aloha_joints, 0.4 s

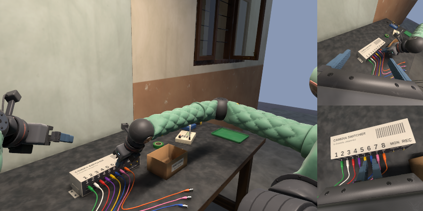R joints 95 -3 -87 101 -120 88 87, 634 364 105, 54 19 -82, 32 -95 -1, 13. L joints -19 71 61 118 -68 77 -17, 544 602 303, 67 -55 -50, -62 -78 2, 110. Torso joints 454. Camera -68 617 545, 82 -51 -26, -52 -85 1
[-0.326, 1.233, 1.056, 2.055, -1.187, 1.345, -0.289, 1.00, 1.665, -0.055, -1.523, 1.769, -2.086, 1.537, 1.510, 0.12, 0.454]

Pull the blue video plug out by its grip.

[-0.326, 1.233, 1.057, 2.056, -1.187, 1.345, -0.289, 1.00, 1.661, -0.072, -1.544, 1.752, -2.108, 1.552, 1.539, 0.12, 0.454]
